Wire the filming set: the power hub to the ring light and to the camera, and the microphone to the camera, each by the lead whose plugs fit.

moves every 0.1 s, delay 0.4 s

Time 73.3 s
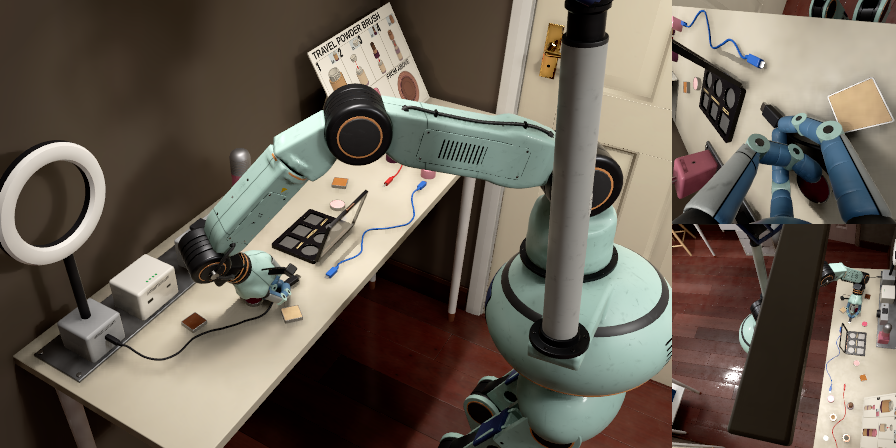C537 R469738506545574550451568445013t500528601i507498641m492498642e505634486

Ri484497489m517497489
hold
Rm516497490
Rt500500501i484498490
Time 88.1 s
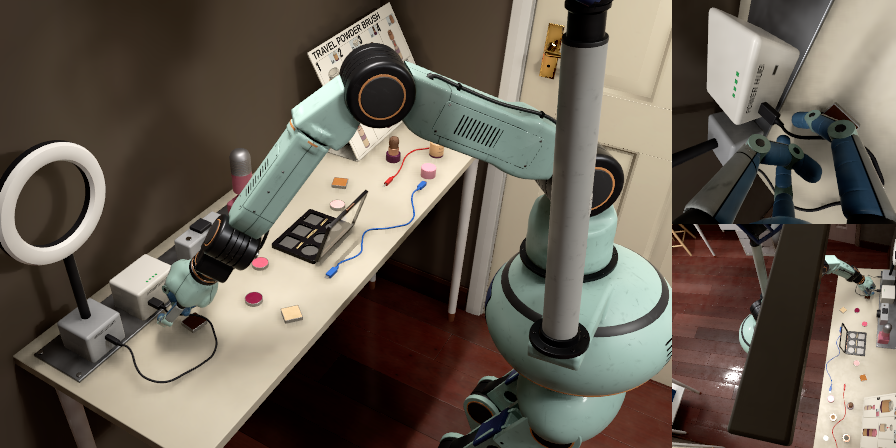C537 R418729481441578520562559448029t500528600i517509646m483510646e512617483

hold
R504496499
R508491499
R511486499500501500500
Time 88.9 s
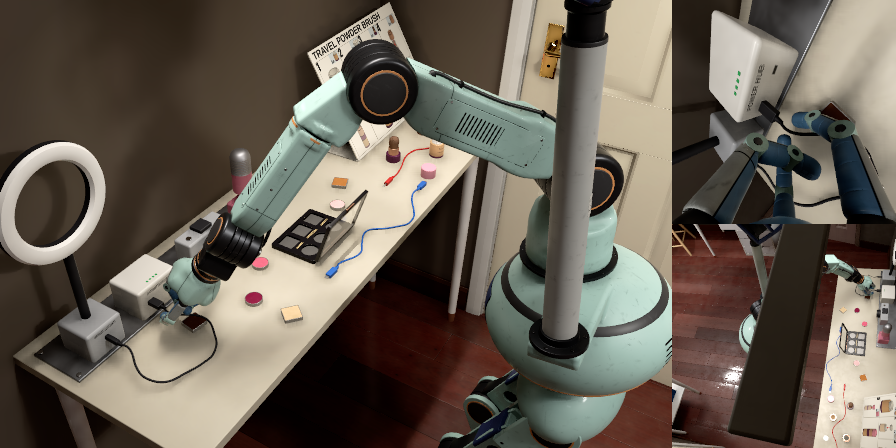C537 R420727481441578520561559448028t500528603i517509646m484510646e514613483

R532476524499510498500
R534476527500511498500
R534477529500511499500
R535477530500512499500
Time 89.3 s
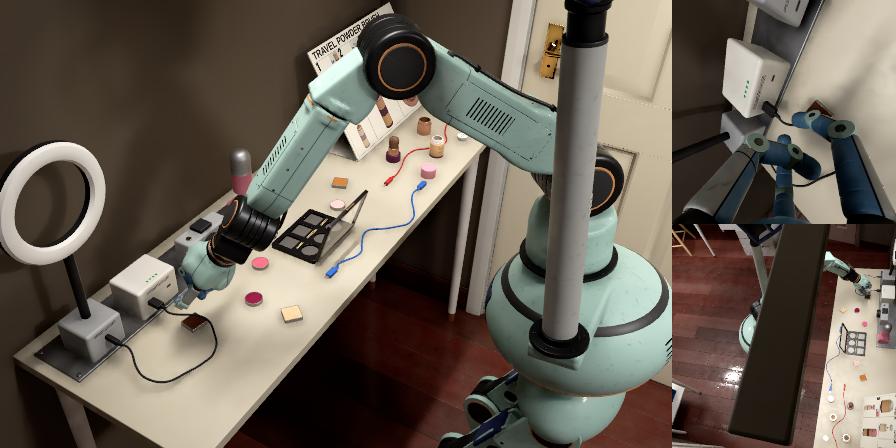C537 R429717485443579523559559444028t500528603i517509646m484510646e522601485

R535479531500512499500
R536484532500513499500
R537488533500513499500
R537492533501514498500
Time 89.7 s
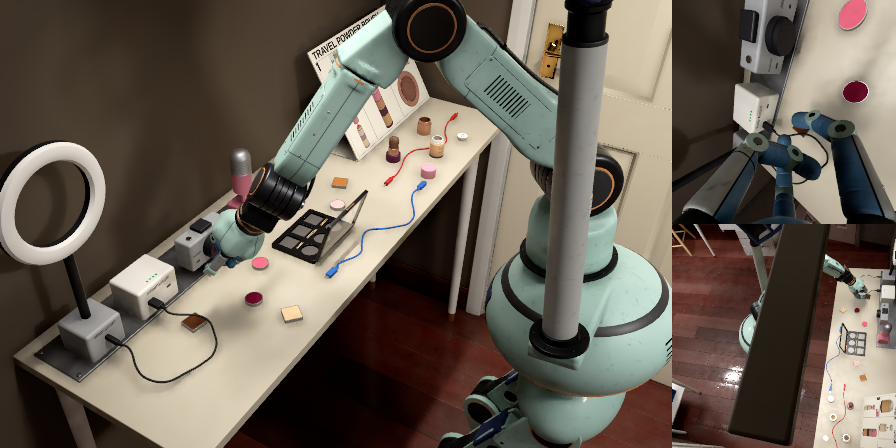C537 R444707497448580531550557435028t500528603i517509646m484510646e533589490

R538495534501515497500
R538498534501515497500
R538499534501515497500
R539499535501516497500
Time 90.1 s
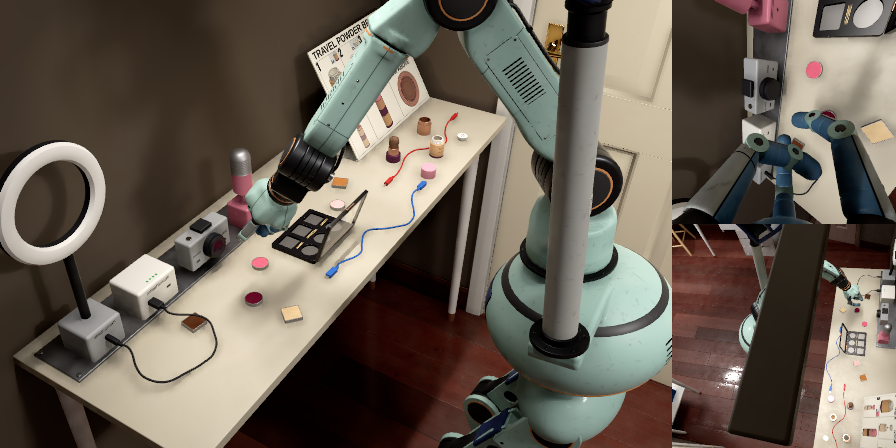C537 R460700512455580539537557427028t500528602i517509646m484510646e543582495

R539499535501516498500
R539499535502517498500
R538500535502517498500
R537500535502517498500
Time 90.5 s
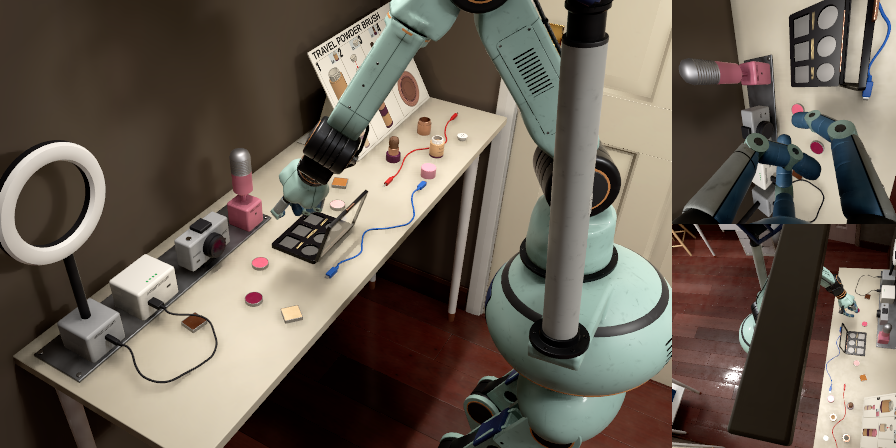C537 R479699529470581550520556420028t500528603i517509646m484510646e549578499

R538500535502518498500
R538499535502519498500
R538500534502519498500
R537502534502519498500
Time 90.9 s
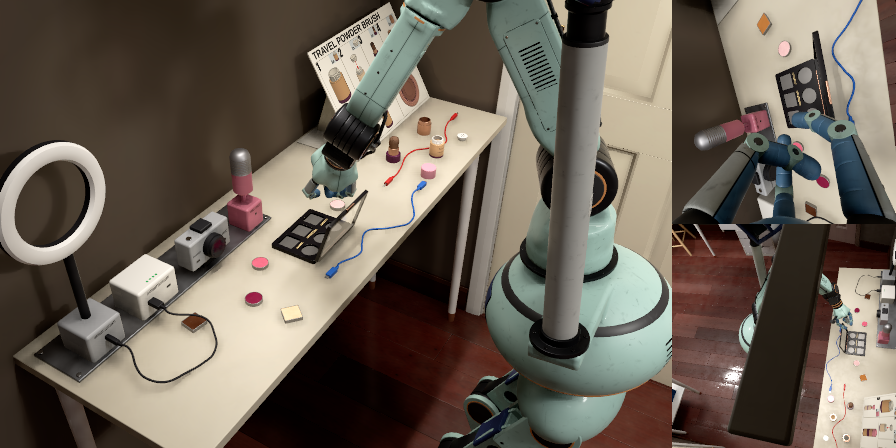C537 R496699544484581557502558418028t500528602i517509646m484510646e553576503

R536504533503519498500
R534509532503519497500
R532515531502519496500
R531521530501518495500
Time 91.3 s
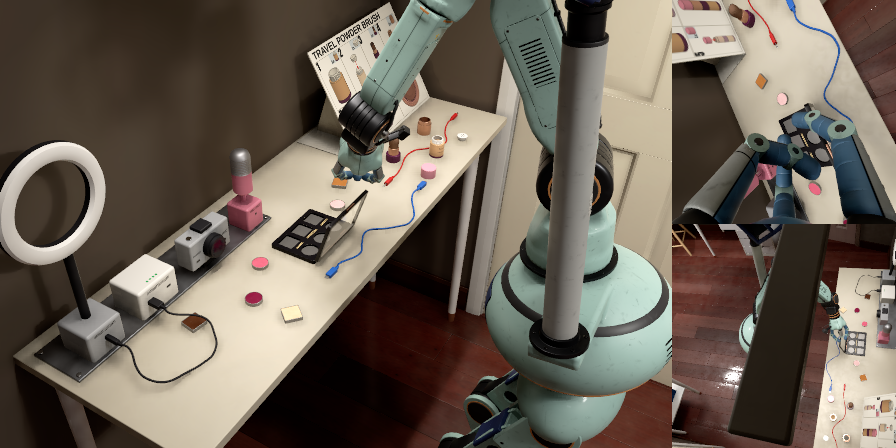C537 R511699558500580560483559421028t500528603i517509646m484510646e555576508

R530525529501518495500
R529528527501517495500
R528530526501516495500
R525530524501514496500
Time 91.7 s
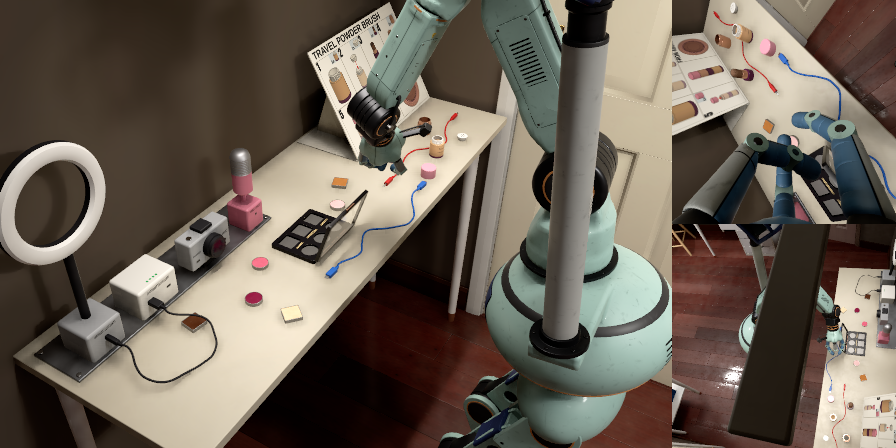C537 R528705574524578559463563432028t500528603i517509646m484510646e550581517

R522529521501511497500
R517527516502508498500
R513525512501505499500
R508520508
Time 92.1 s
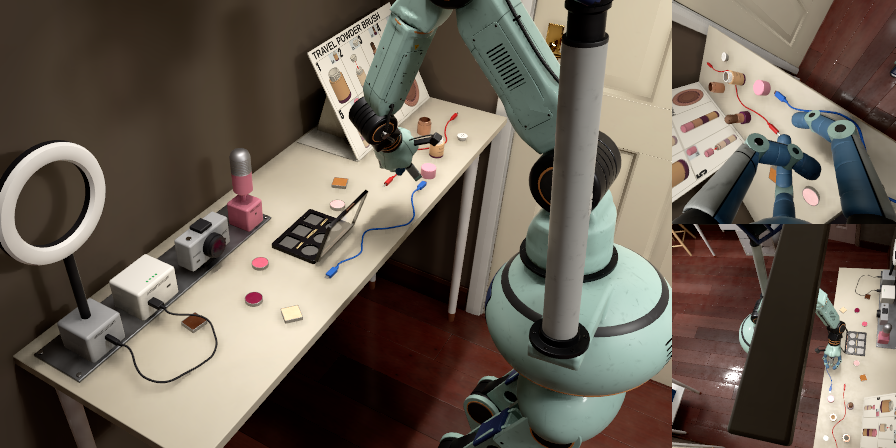C537 R540718585542575551452566443028t500528603i517509646m484510646e543592531

R505514505500501500500
R503508502
hold
hold
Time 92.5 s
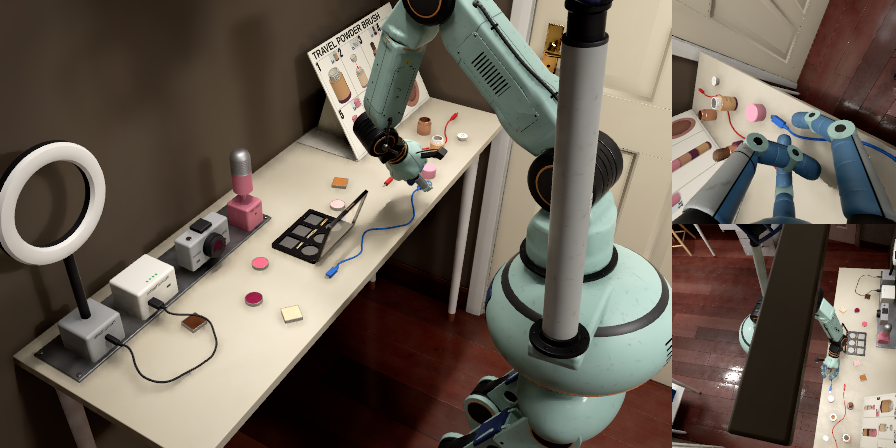C537 R546728590548573548449568448028t500528603i517509646m484510646e539602539

hold
hold
R495507508501500500500
R491513516
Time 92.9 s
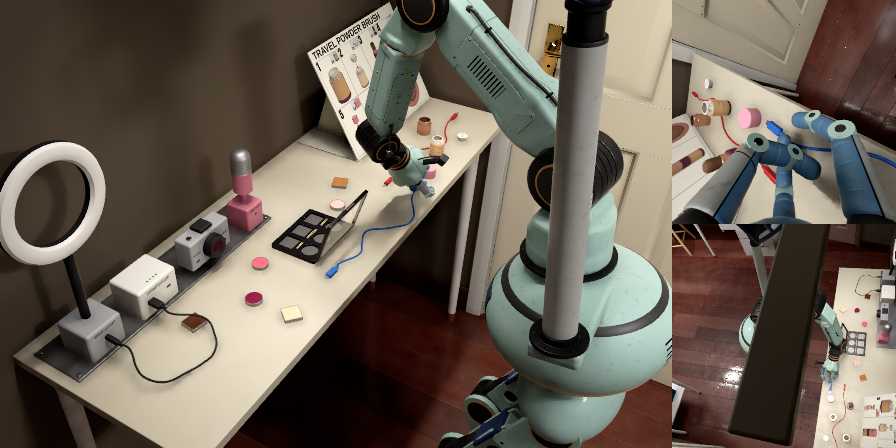C537 R547731591549573548448568448028t500528602i517509646m484510646e538604541

R493512517
R497508513
R500507507
R500506503
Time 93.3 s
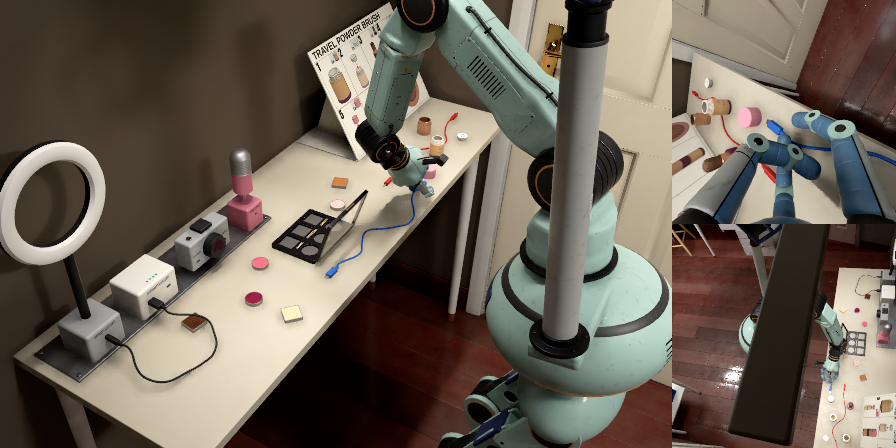C537 R546733594549573548448569449028t500528603i517509646m484510646e537607543

R499504501
R500502500m499500501
Ri499502501m498502502
Ri498503501m497503503
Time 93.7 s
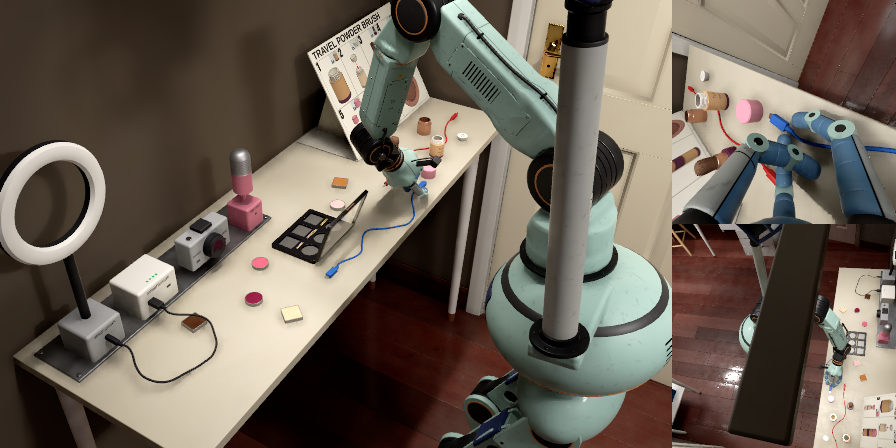C537 R545737598549573548448569449028t500528602i517509646m484510646e536611545

Ri498505502m496505503
Ri498506501m495506503
R500503501i499507501m494507503
R500504501m493508502
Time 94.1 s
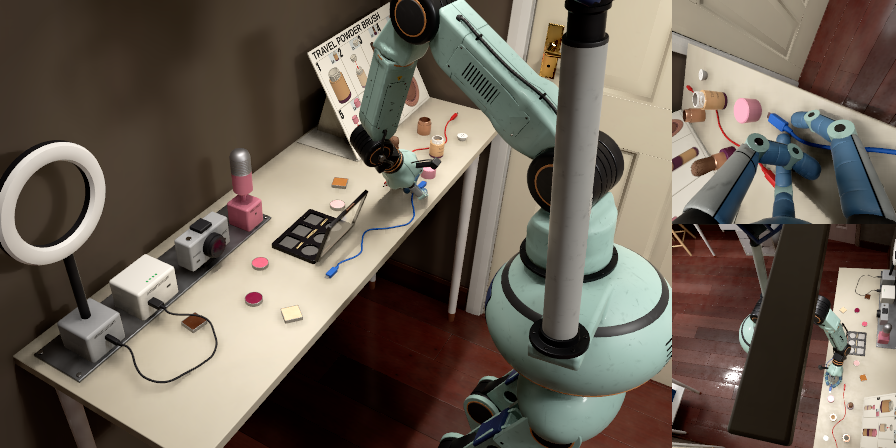C537 R544737598549573548448569449027t500528603i517508646m484508646e536611545

R500505501
hold
Ri502501500m500502501
Ri503503501
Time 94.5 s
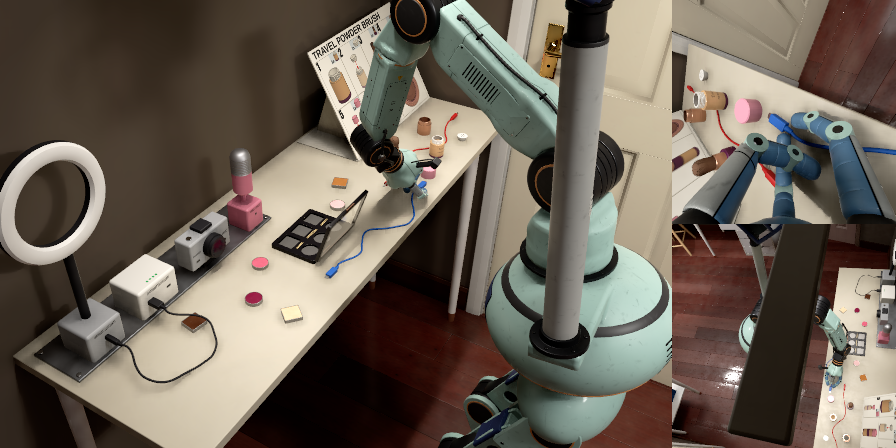C537 R544737598549573549448569449027t500528602i516509647m484509647e536611545

Ri504504501m499505502
Ri503507502m497507503
Ri503510502m495510504
Ri500509503m497510504
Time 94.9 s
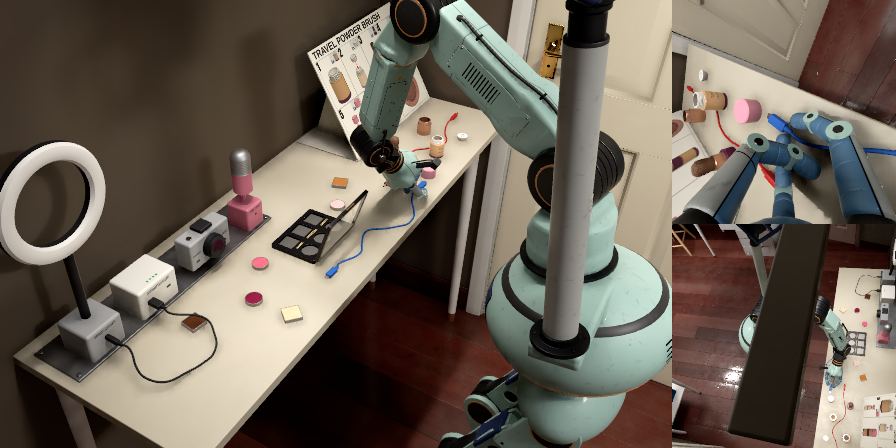C537 R544737598549573549448569449026t500528603i516507646m485507646e536611546

Ri485496495m516494492
Rm516492491
R501503500i490496496m513493492
Ri493499498m508497495
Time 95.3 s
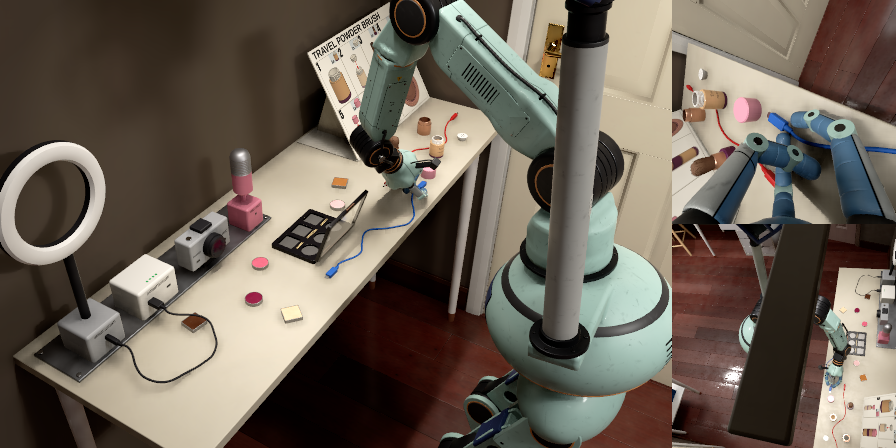C537 R544737599548573549448569449026t500528603i517508646m486508646e536611546

Ri493501498m510498494
Ri492501497m511497493
Rt500500498m512497492
Rt500500497m512496492
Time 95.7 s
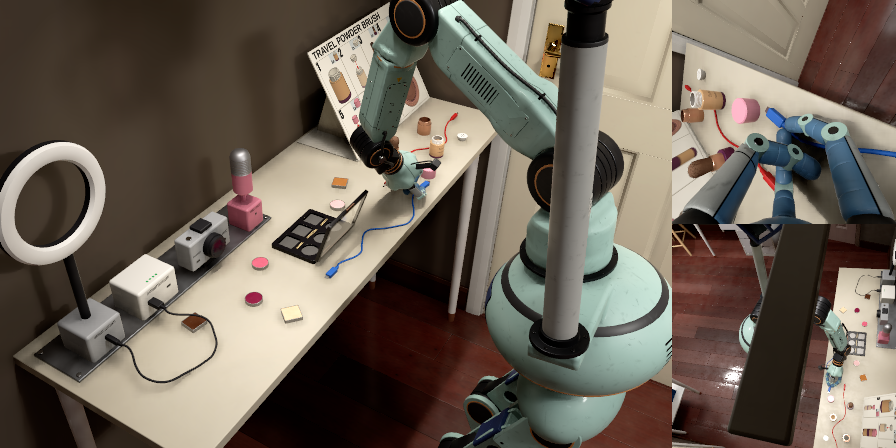C537 R544738599549573548448569449014t500528603i510504644m494503642e536612546

Rm513496492
hold
hold
hold
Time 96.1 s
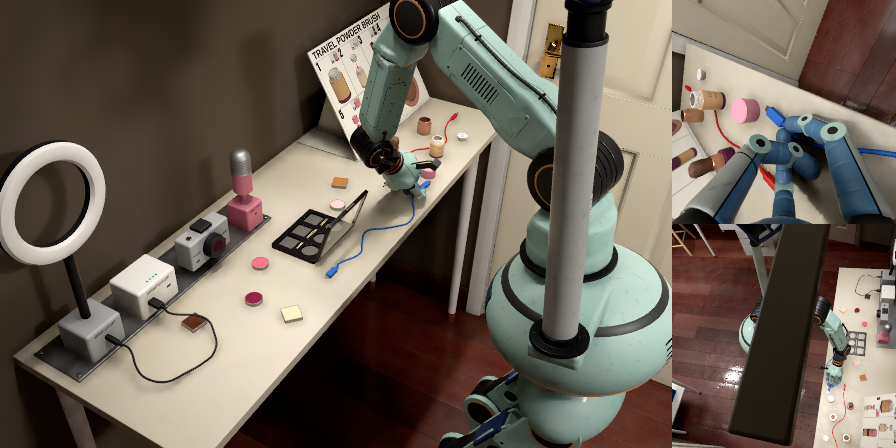C537 R544738598549573548448569449014t500528601i509504644m494503642e536611546

hold
Rt500500503i487494493m511494492
Ri484492490m514492489
Ri485494490
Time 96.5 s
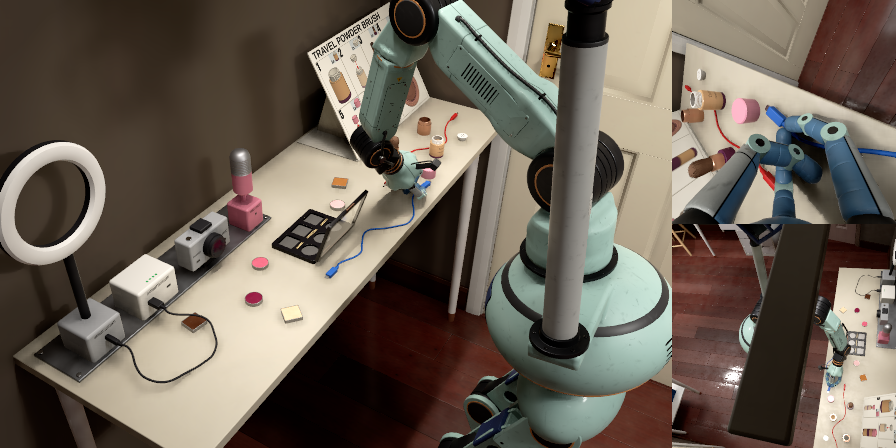C537 R544738598549573548448569449014t500528600i510504644m495503642e536611546

Rt500500498i488499493m515496490
Ri490501495m515498490
hold
Ri490502496
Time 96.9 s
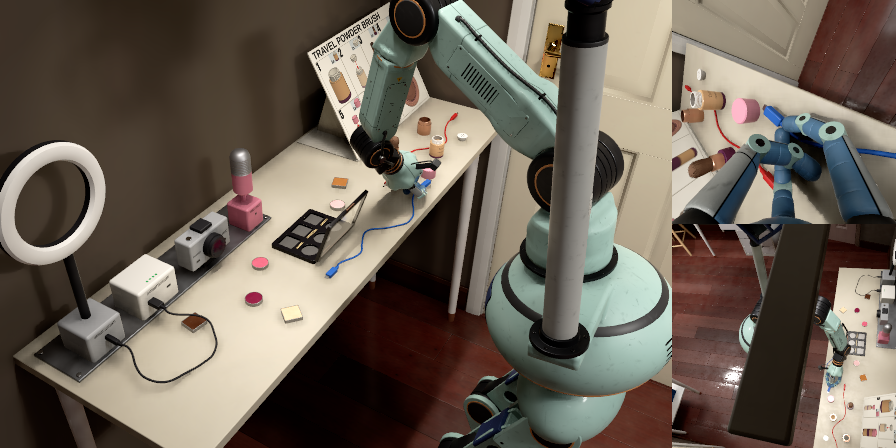C537 R544738598549573548448569449012t500528603i507499642m494499641e536611546

hold
hold
hold
hold
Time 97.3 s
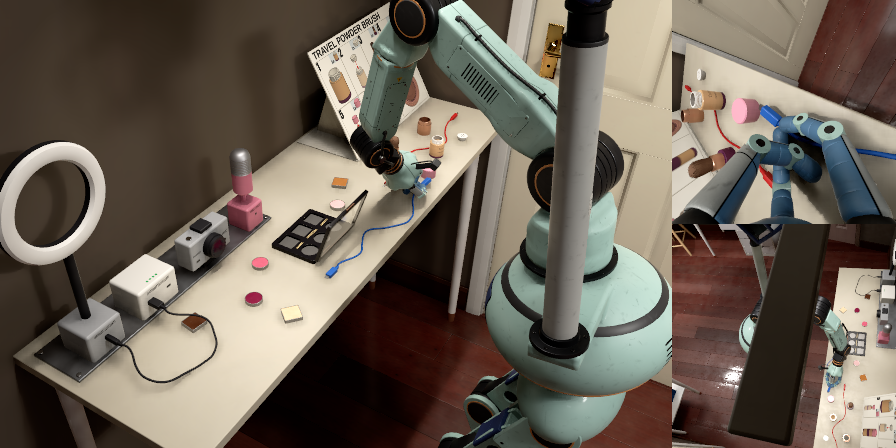C537 R544738598549573548448569449012t500528600i507499642m494499641e536611546

hold
Rt500500502i485497490m514496490
Rt500499500i483496489m516495489
Ri484496489
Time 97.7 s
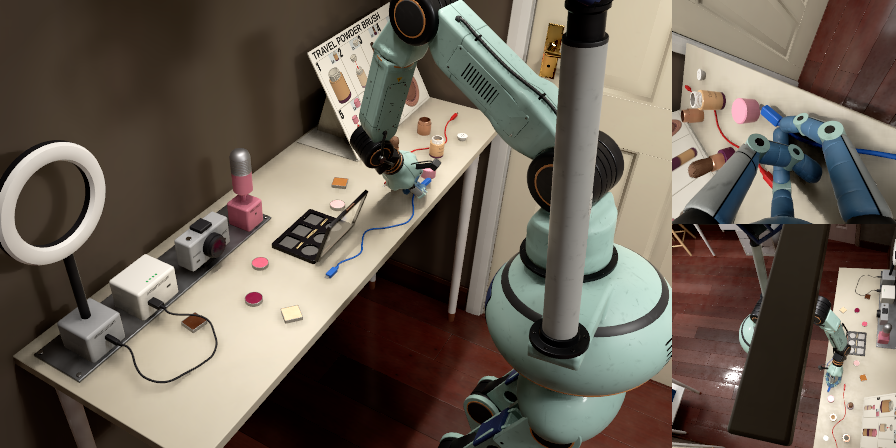C537 R544738598549573548448569449012t500528600i508499642m494499641e536611546

Rt500500499i484497490m516497489
hold
Ri485499491
Rt500500501
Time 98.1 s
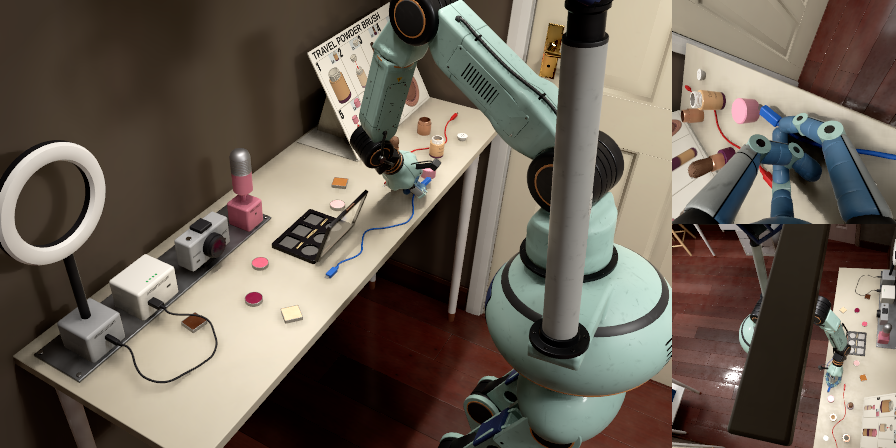C537 R544738598549573548448569449012t500527600i507497641m494497641e536611546

hold
hold
hold
hold
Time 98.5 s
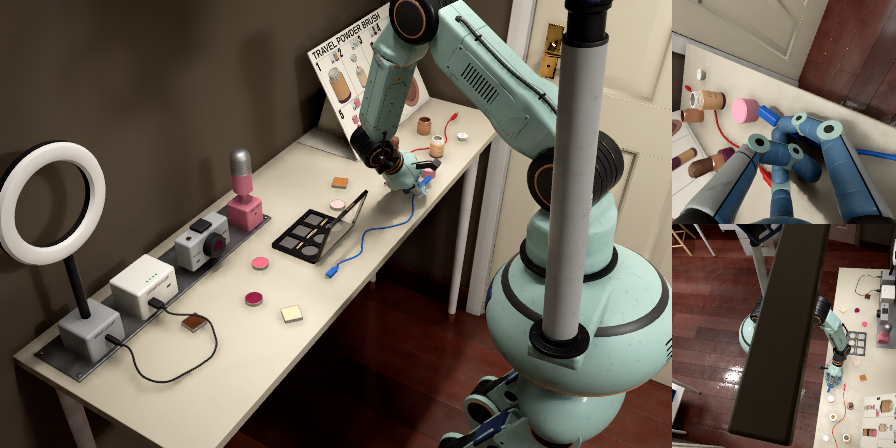C537 R544738598549573548448569449012t500528600i507497641m494497640e536611546

hold
hold
hold
hold
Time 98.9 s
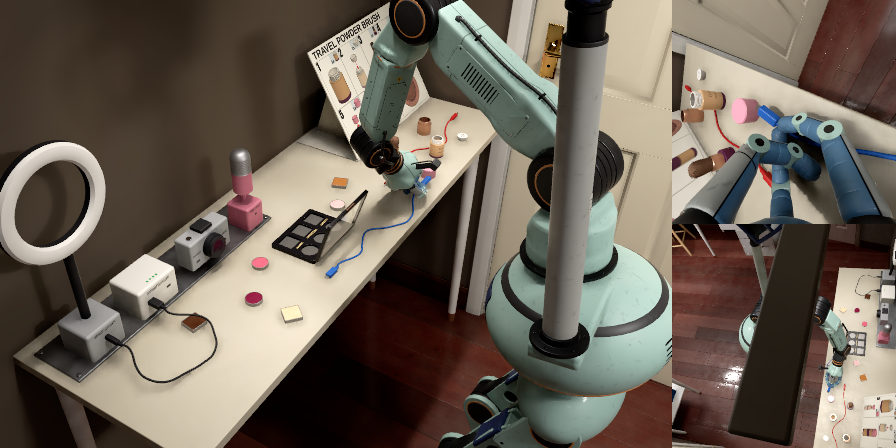C537 R544738598549573548448569449012t500528601i507497641m494497640e536611546

hold
hold
hold
hold
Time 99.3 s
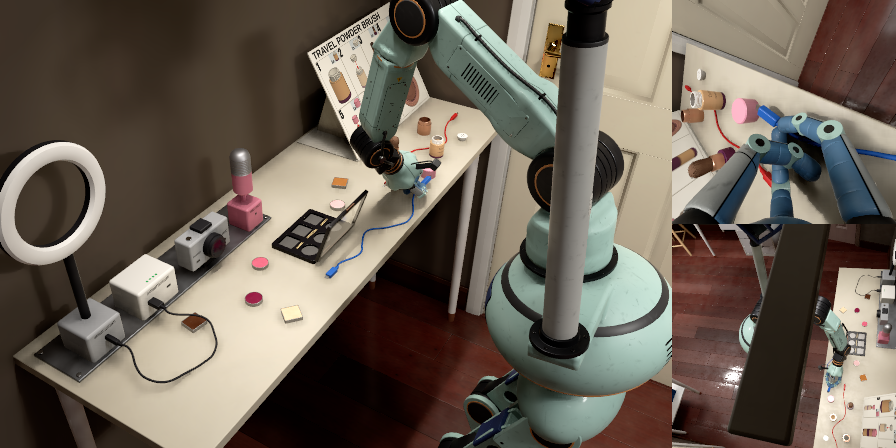C537 R544738598549573548448569449012t500528601i507497641m494497640e536611546

hold
hold
hold
hold
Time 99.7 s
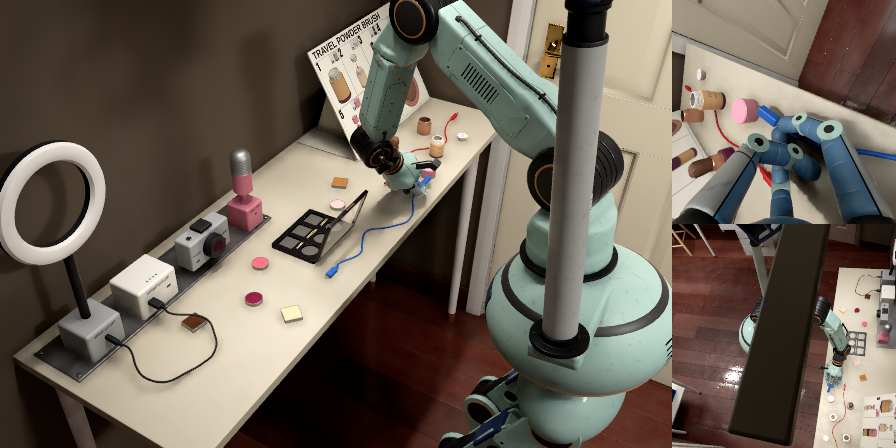C537 R544738598549573548448569449012t500528601i507497641m494497640e536611546

hold
R500495500
R499489499500499500500
R498482497499498501500
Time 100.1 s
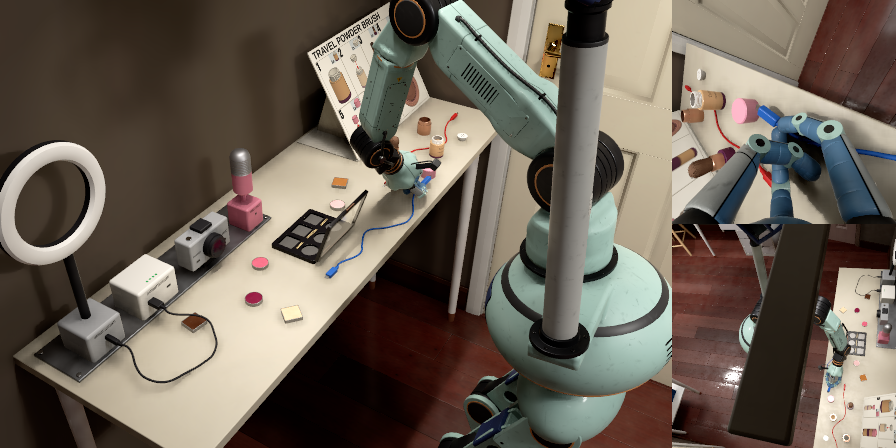C537 R544738598549573548448569449012t500528601i507497641m494497640e536611546

R495477494499497501500
R491473488498495501500
R487470482497493502500
R483466477496490503500
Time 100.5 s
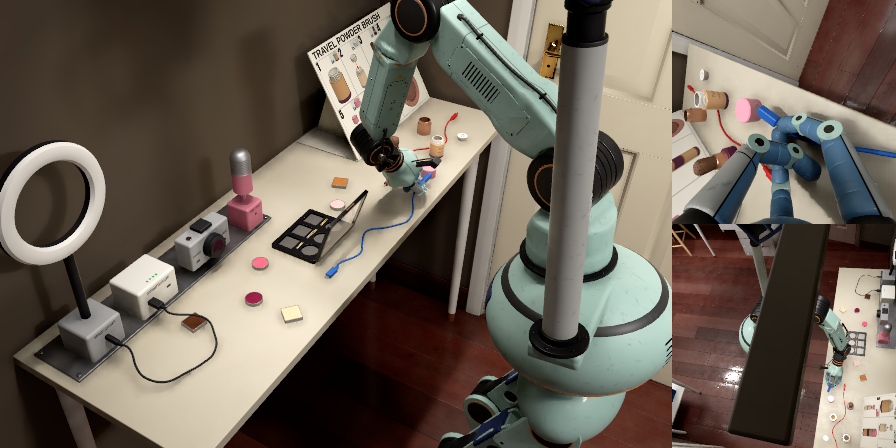C537 R544735598548573549449568448012t500528601i507497641m494497640e537607544

R480464473496488503500
R478464470496487504500
R477465470496486505500
R477465470496485506500
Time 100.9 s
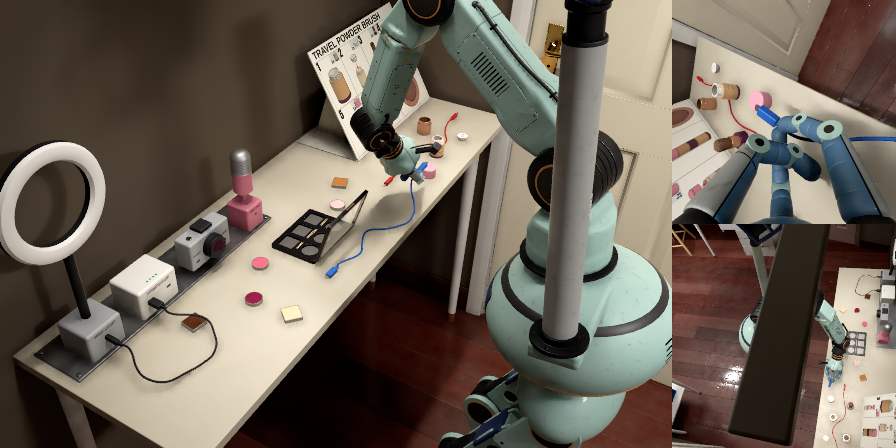C537 R539722592541576550452565441012t500528601i507497641m494497640e542594534

R477465469497485506500
R477465469498485507500
R477465469498484507500
R477467469498484507500
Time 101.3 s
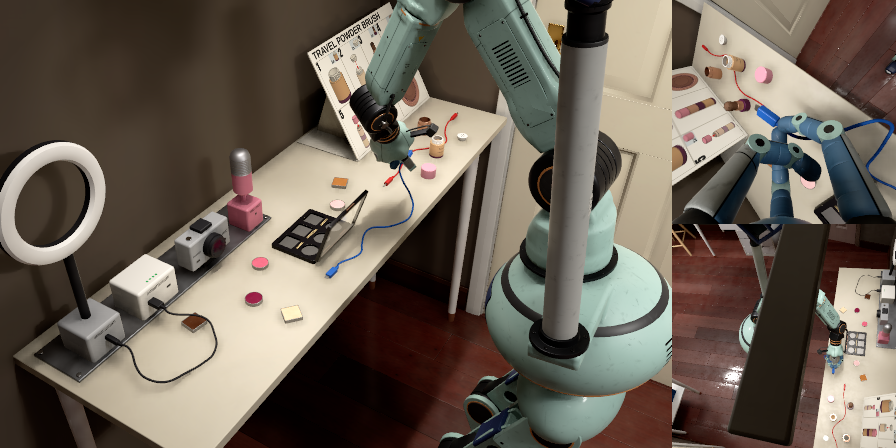C537 R529707579525581553461558429012t500528601i507497641m494497640e553580519

R475470469498484507500
R472477469498483506500
R470483467498482505500
R467490465497481503500
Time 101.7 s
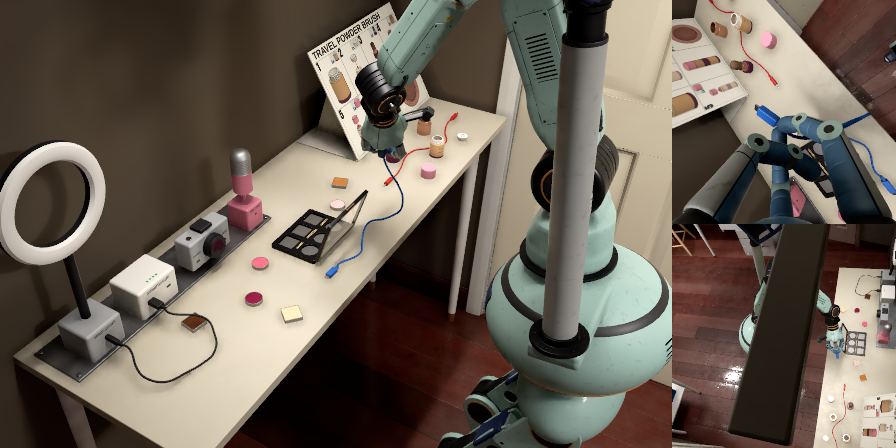C537 R519691565504584554474553419012t500528601i507497641m494497640e568571506

R464495465497481502500
R463499465497482502500
R463501464497482501500
R462502463497482501500
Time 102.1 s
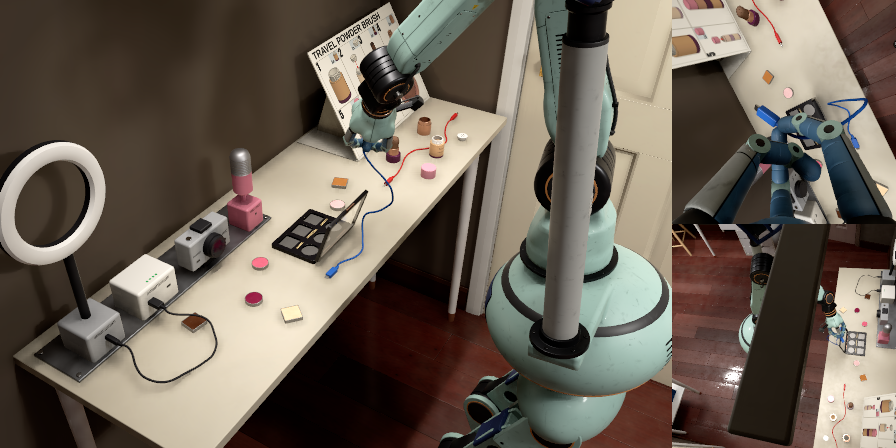C537 R507682550483585550492550414012t500528601i507497641m494497640e576568500

R462502464497482501500
R461502464497482502500
R461502464498483502500
R462503464498484502500
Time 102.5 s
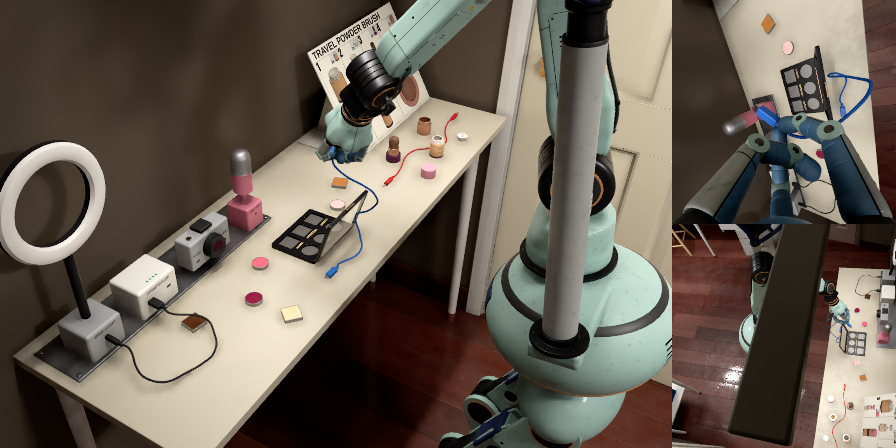C537 R489681532468586539518546413012t500528601i507497641m494497640e572569500

R462503464498484503500
R462504465499485503500
R463506466499485503500
R465512469499486502500
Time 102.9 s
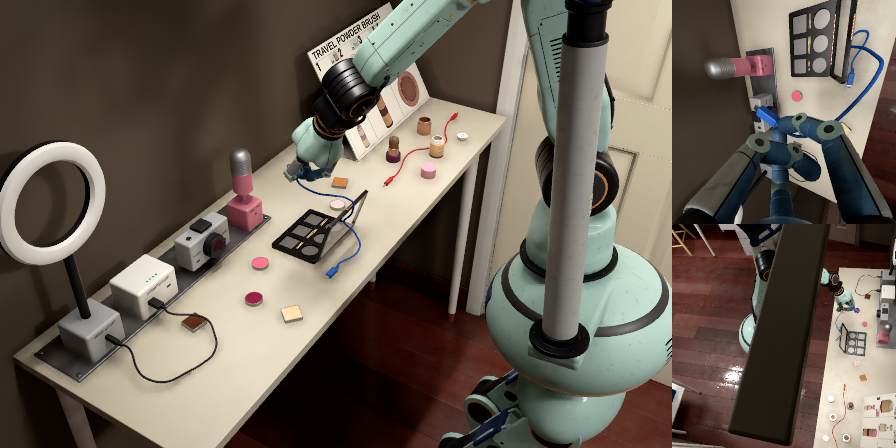C537 R474682518459587529536545418012t500528601i507497641m494497640e564571498

R467518474499488501500
R470526481500489499500
R473534486500490498500
R475540490500491498500
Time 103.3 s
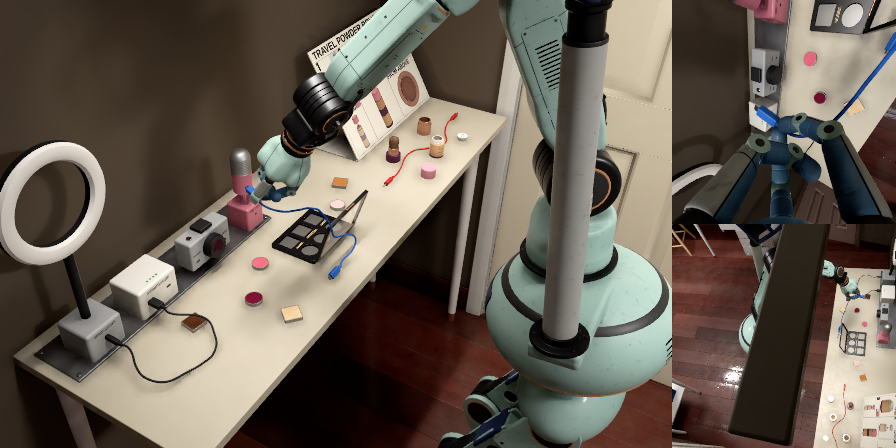C537 R457685500451585517553545429012t500528601i507497641m494497640e553575496

R476543492500492498500
R478543493500493498500
R479542494500494498500
R480539497500495499500
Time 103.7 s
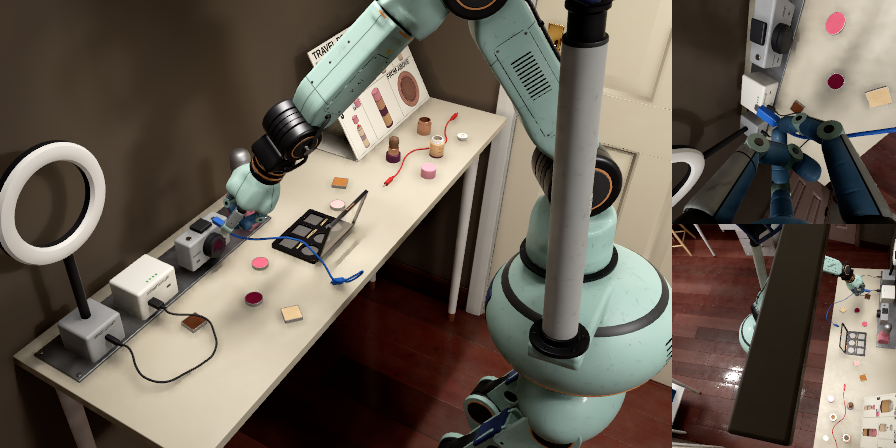C537 R446696493451587510564544437012t500528601i507497641m494497640e538585494

R482535499500496500500
R485530500
R488523500500499501500
R491517501
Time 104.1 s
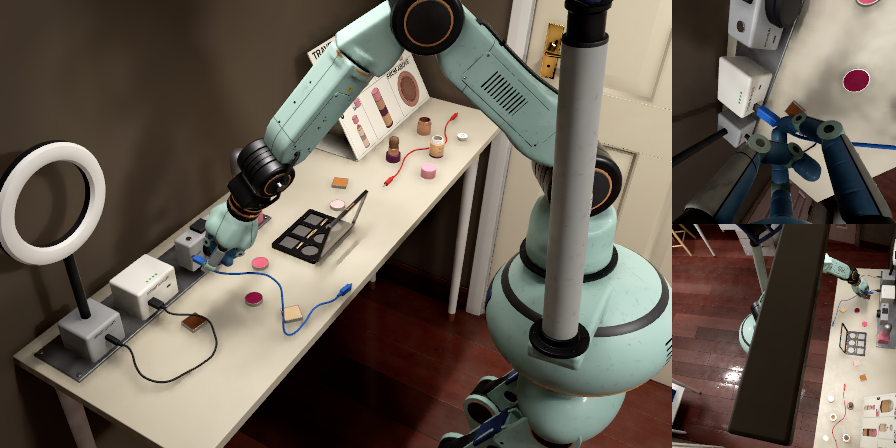C537 R437714490453588506571542444012t500528601i507497641m494497640e524598493

R494512501
R496506501
hold
hold
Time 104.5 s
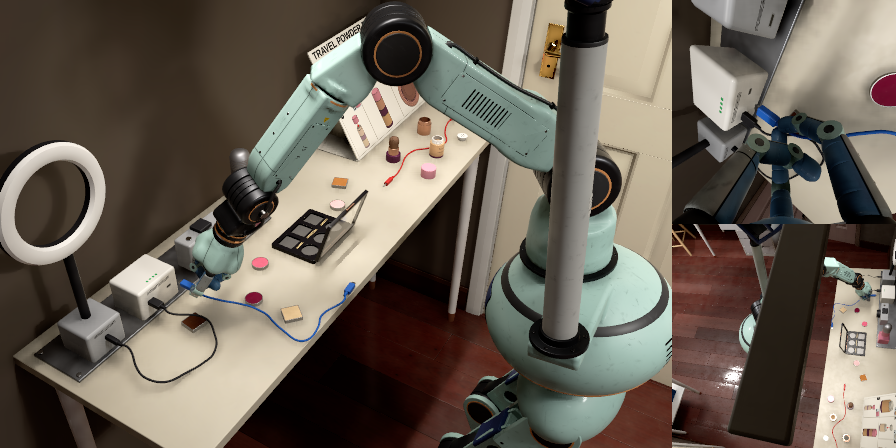C537 R431726489453588505573542446012t500528601i507497641m494497640e517607493

hold
hold
hold
hold
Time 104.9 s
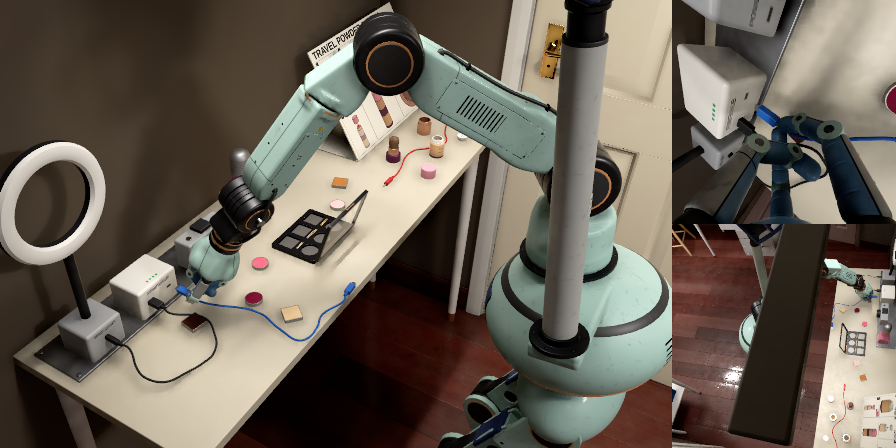C537 R429729490453588505573542446012t500528601i507497641m494497640e516609493

R496503502498501501500
R492505503496503503500
R492504503497503502500
R495501503
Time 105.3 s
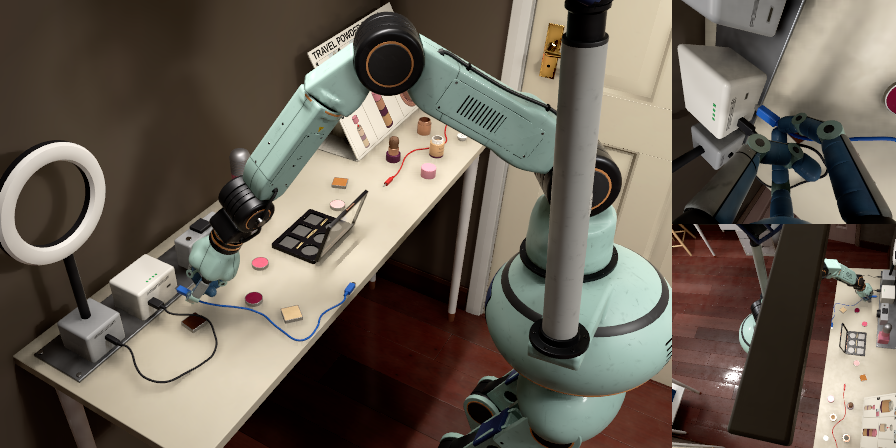C537 R429728490453588505573542446012t500528601i507497641m494497640e516609493

hold
hold
hold
hold
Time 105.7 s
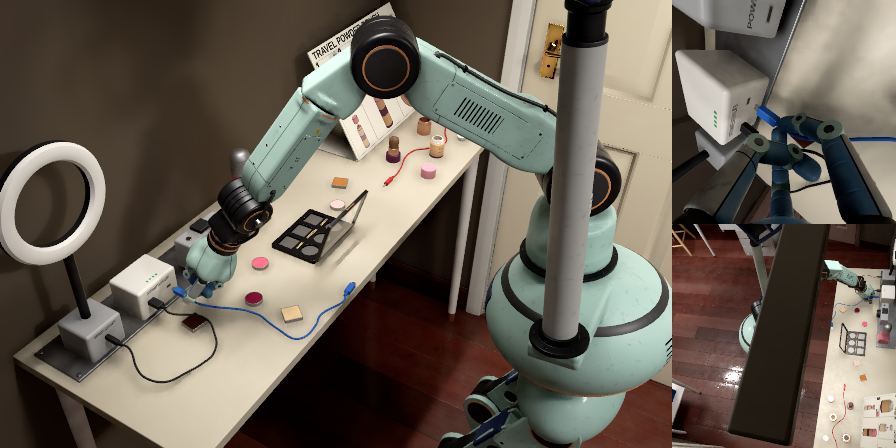C537 R426730491451587503570542442012t500528601i507497641m494497640e515611494

hold
hold
hold
hold
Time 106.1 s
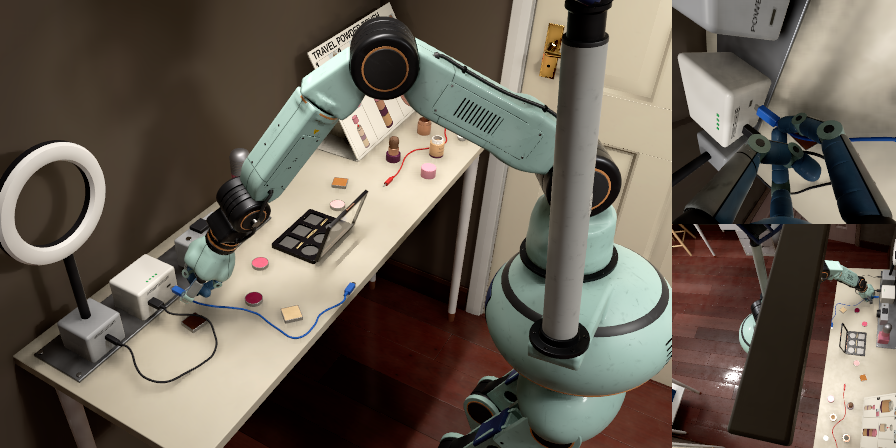C537 R426730491451587503570542442012t500528601i507497641m494497640e515611495

hold
hold
hold
hold
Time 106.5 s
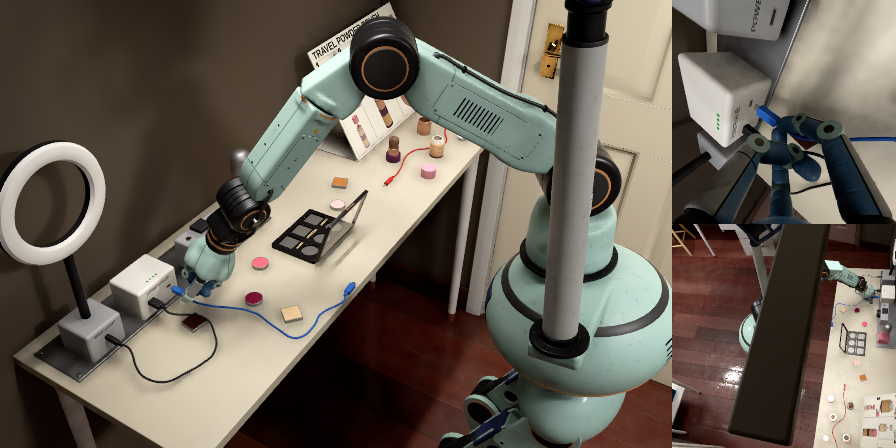C537 R426730491451587503570542442012t500528601i507497641m494497640e515611495

hold
hold
hold
hold
